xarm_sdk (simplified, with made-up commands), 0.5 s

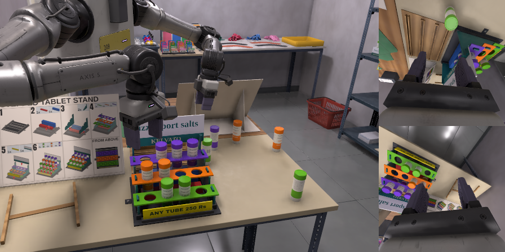R 342 -360 360, 0 0 -100, -39 -92 0, 60. L 361 151 260, -14 -10 -99, 56 -83 1, 59. Base. Camera 619 -957 695, -25 87 -42, 96 28 2
right.set_servo_cartesian([341.7, -359.7, 360.2, -179.9, 0.0, -22.8])
right.set_gripper_position(544)
left.set_servo_cartesian([361.3, 151.1, 260.1, 179.7, 9.7, 34.2])
left.set_gripper_position(532)
base.move(0.0, 0.0, 0.0)

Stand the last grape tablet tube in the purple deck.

right.set_servo_cartesian([341.9, -359.7, 360.3, -180.0, 0.0, -22.8])
left.set_servo_cartesian([384.5, 247.1, 165.7, 180.1, 9.5, 46.7])
base.move(-0.1, 0.1, 0.0)
